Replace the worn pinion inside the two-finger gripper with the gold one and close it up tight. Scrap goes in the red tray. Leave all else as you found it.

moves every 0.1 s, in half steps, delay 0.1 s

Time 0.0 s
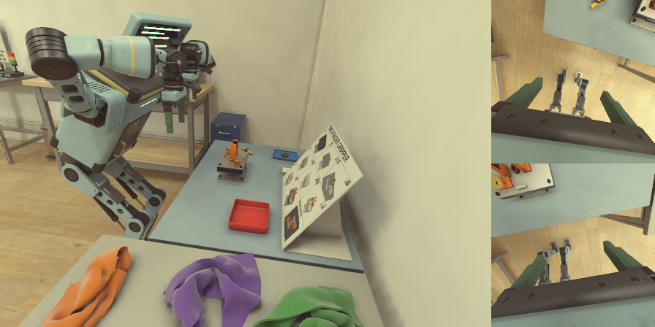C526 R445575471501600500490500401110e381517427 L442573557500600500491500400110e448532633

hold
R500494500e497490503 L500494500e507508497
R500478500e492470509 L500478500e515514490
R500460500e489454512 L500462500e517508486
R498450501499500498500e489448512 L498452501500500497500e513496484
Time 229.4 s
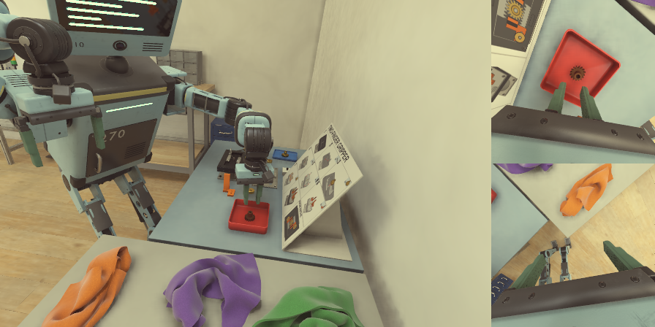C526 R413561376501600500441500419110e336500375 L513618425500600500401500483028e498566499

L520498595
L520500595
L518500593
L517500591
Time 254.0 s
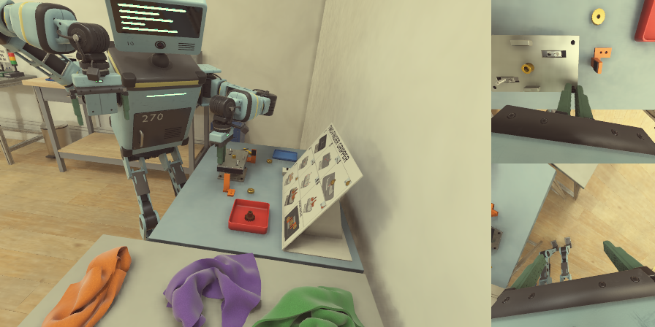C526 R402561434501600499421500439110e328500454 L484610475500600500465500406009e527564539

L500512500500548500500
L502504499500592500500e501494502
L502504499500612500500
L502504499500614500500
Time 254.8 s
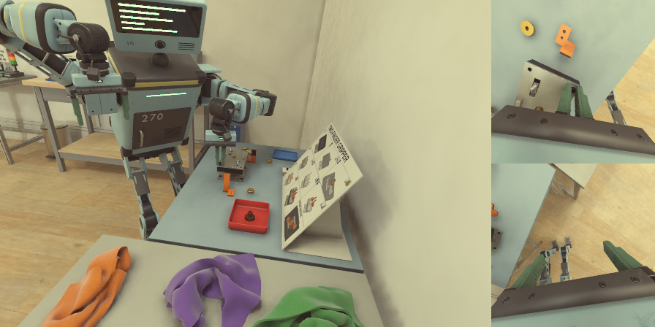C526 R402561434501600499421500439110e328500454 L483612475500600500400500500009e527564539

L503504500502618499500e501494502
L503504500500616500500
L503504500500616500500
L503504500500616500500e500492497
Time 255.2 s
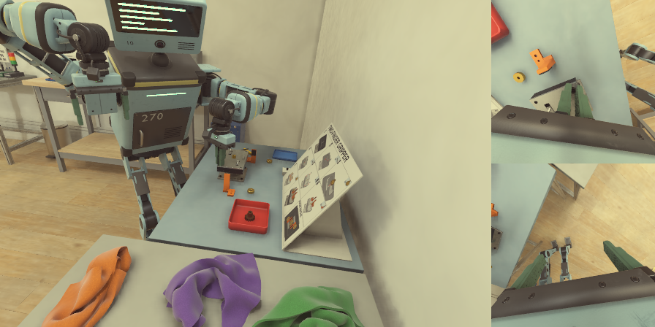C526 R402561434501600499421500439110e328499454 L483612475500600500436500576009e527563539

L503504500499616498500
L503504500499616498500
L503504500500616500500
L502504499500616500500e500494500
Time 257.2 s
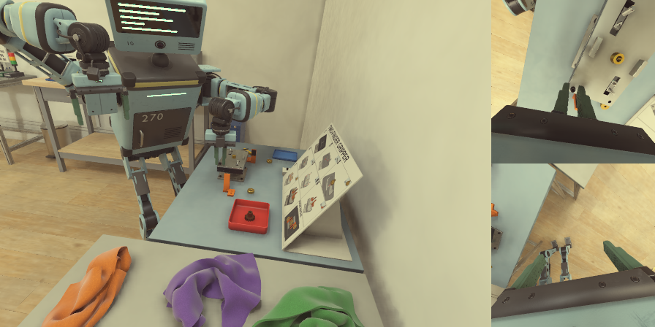C526 R402561434501600499421500439110e328500454 L483612475500600500600500505016e528560539

L500500500500382500500
L500500500500382500500
L500500500500384500500e500502500
L500500500500384500500
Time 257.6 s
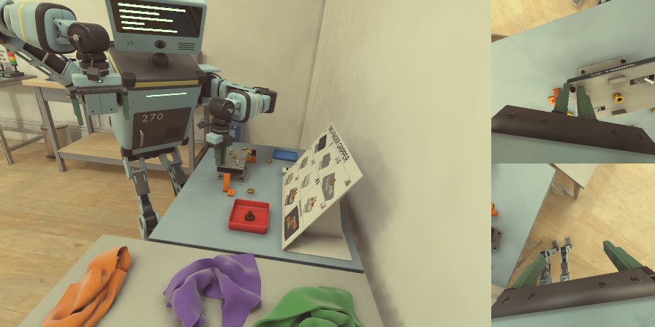C526 R402561434501600499421500439110e328500454 L483612475500600500550500586016e527562539

L500500500500384500500
L500500500500384500500e500500500
L498500501500382500500
L500500500500382500500
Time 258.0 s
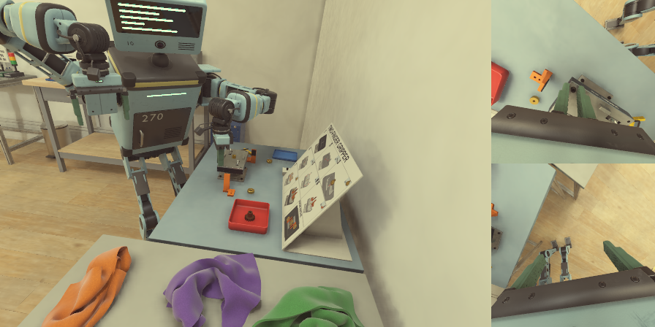C526 R402561434501600499421500439110e328500454 L483612475500600500466500594016e527562539

L500500500500382500500
L500500500500382500500e500500500
L500500500500384500500
L500500500500382500500
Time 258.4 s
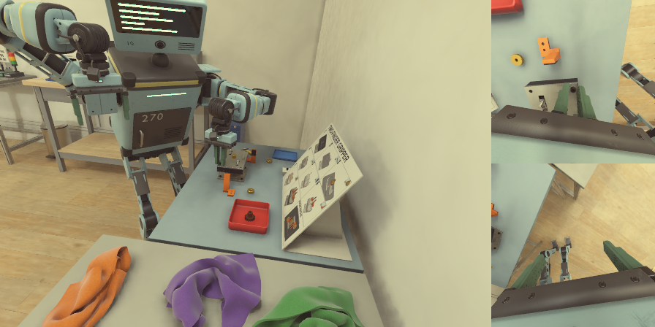C526 R402561434501600499421500439110e328500454 L483612475500600500410500543016e527563539

L500500500498384501500e500504500
L500500500498384501500
L500500500500382500500
L500500500500384500500e499504498
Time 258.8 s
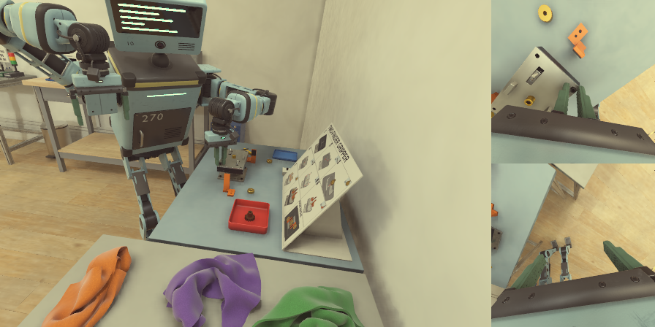C526 R402561434500600499421500439110e328500454 L483612475500600500415500448016e527564539

L500500500500384500500
L500500500500382500500
L500500500500382500500e499502498
L500500500500384500500
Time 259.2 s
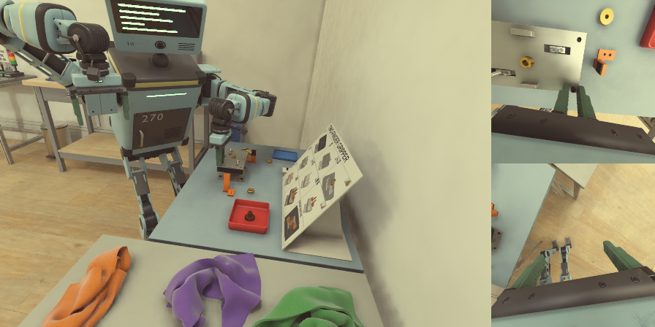C526 R402561434501600499421500439110e328500454 L483612475500600500486500401016e527565539

L500500500500400500484
L500500500500480500500
L500500500500568500500
L500500500500610500500e501490502
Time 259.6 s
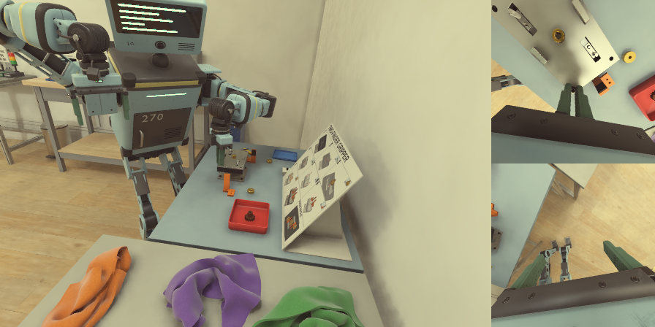C526 R402561434501600499421500439110e328500454 L483612475500600500547500412009e527566539

L500500500500618500500
L500500500500618500500
L500500500500618500500e503494503
L500500500500618500500
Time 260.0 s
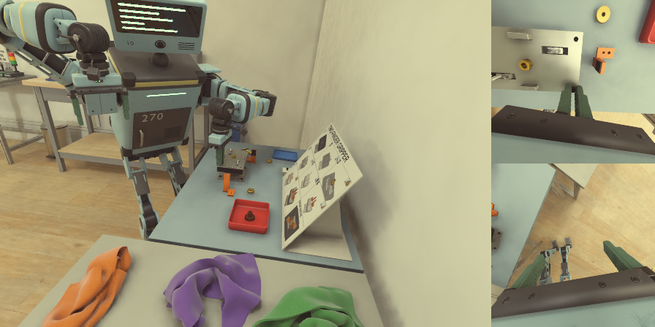C526 R402561434501600499421500439110e328500454 L483612475500600500470500405008e527565539

L500500500500618500500
L500500500500616500500e500490497
L500500500500618500500
L500500500500618500500
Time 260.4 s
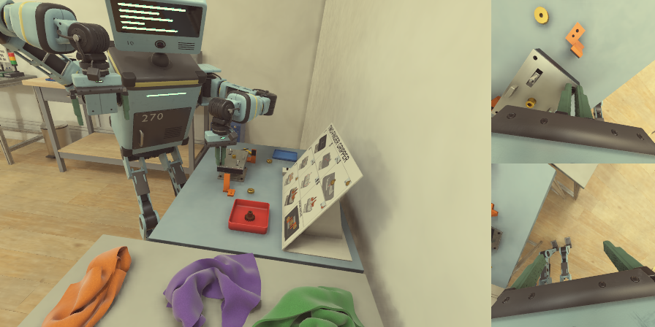C526 R402561434500600499421500439110e328500454 L483612475500600500404500473008e527563539

L500500500502618499500
L500500500502616499500e499492498
L500500500500618500500
L500500500500618500500
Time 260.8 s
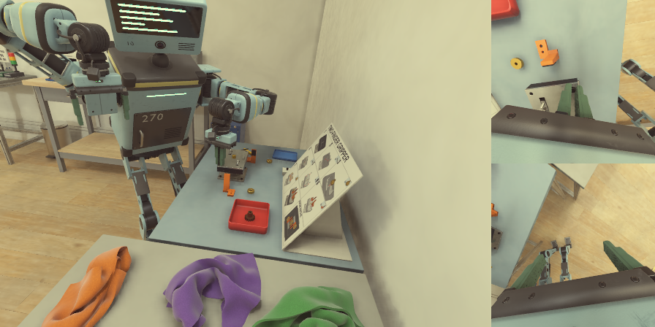C526 R402561434501600499421500439110e328500454 L483612475500600500413500548008e527562539

L500500500500616500500
L500500500500618500500e501494502
L500500500500618500500
L500500500500618500500
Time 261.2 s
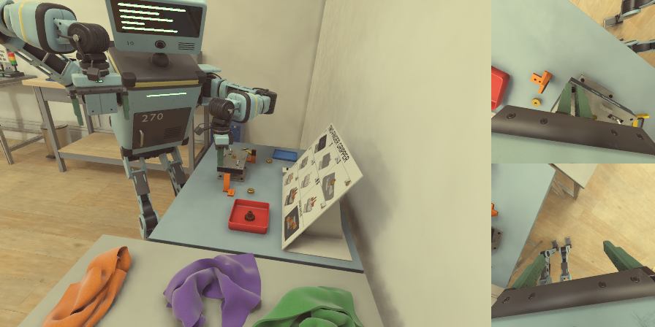C526 R402561434501600499421500439110e328500454 L483612475500600500493500600008e527562539

L500500500500618500500e501496502
L500500500500618500500
L500500500500618500500
L500500500500618500500e501494502
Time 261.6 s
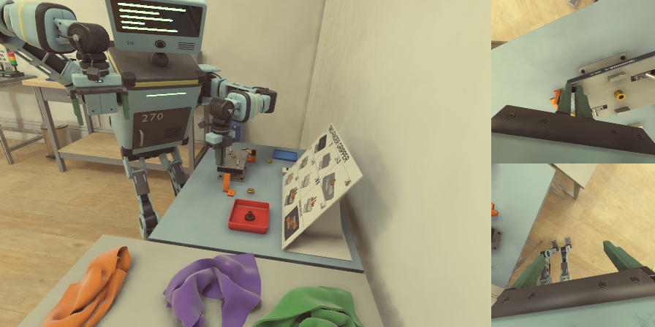C526 R402561434501600499421500439110e328499454 L483612475500600500573500568008e527561539

L500500500500618500500
L500500500500616500500
L500500500500600500510
L500500500500520500508e500494497
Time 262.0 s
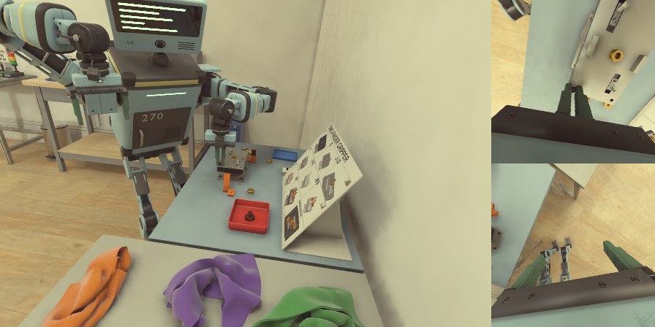C526 R402561434501600499421500439110e328499454 L483612475500600500599500487008e527561539

L500500500500432500500
L500498500500392500500
L500498500500384500500
L500502500500382500500e499500498
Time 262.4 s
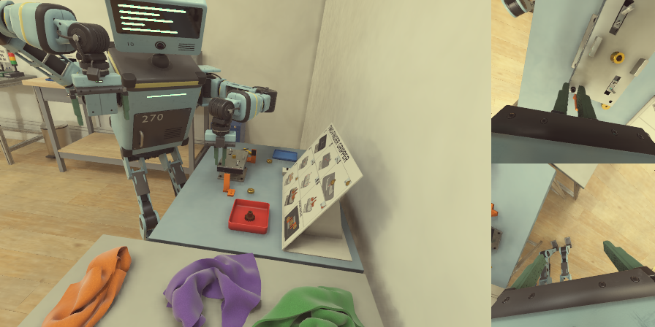C526 R402561434501600499421500439110e328500454 L483612475500600500599500514016e528561539

L500500500500382500500
L500500500500384500500
L500500500500382500500
L500500500500382500500e500496500
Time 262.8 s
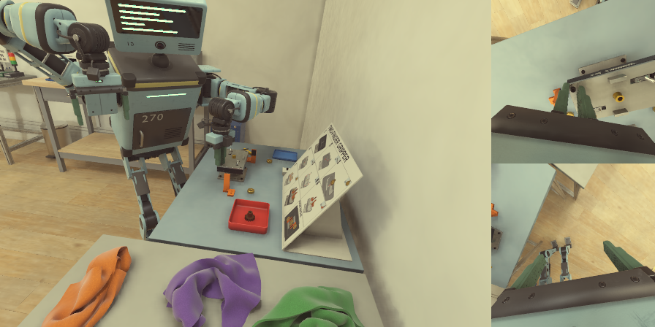C526 R402561434501600499421500439110e328500454 L483612475500600500552500585016e528561539

L500500500500382500500
L500500500500384500500
L500500500500382500500
L500500500500382500500
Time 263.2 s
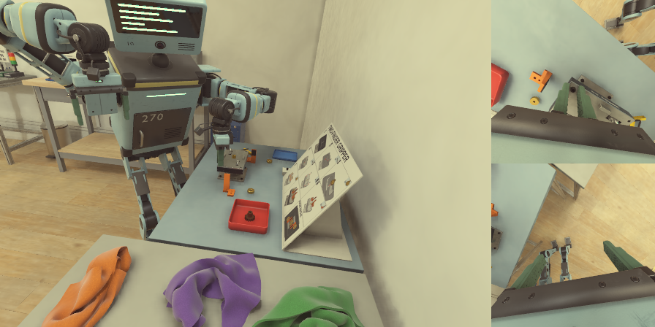C526 R402561434501600499421500439110e328500454 L483612475500600500467500594016e528562539

L500500500500382500500e500500500
L500500500500382500500
L500500500500384500500
L500500500500384500500
